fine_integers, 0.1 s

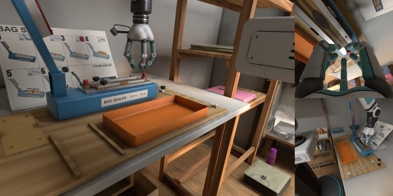R 609 64 149, 0 -1 -100, -1 -100 1, 36, tips 0 -26 146, 25 -8 146, 15 21 146, -15 21 146, -24 -8 146. Base. Camera 33 494 264, 72 -61 -33, -63 -78 6
60870,6355,14941,31338,-94,-68,3566,0,-2597,14648,2471,-835,14646,1518,2059,14628,-1528,2096,14630,-2437,-824,14645,0,0,0

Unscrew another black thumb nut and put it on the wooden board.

59789,11991,15136,31047,-4596,11,3601,0,-2551,14689,2487,-850,14648,1544,2080,14641,-1482,2114,14666,-2468,-836,14659,-4,13,0
